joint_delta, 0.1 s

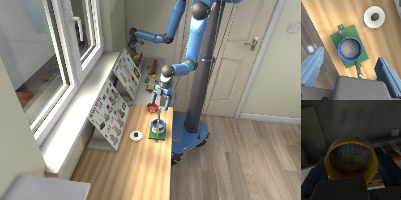R joints 25 6 93 -1 -98 -10, 439 -385 164, 1 -2 -100, -26 -97 1, 83. L joints 45 -4 116 0 -94 -5, 352 491 240, 21 22 -95, 65 -76 -4, 94. Torso joints 830. Base. Camera 597 1503 1076, -14 -78 -61, -99 15 4

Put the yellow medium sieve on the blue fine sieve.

R473444601499450498489 L500500500500500500500 B500500500
